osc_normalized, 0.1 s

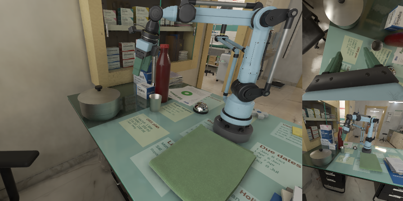R 423 -9 263, 27 -10 -96, -30 -95 1, 66. Camera 310 598 428, 10 -89 -45, -99 -12 3

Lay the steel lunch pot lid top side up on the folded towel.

[0.153, -0.035, -0.045, -0.013, -0.066, -0.002, -0.40]
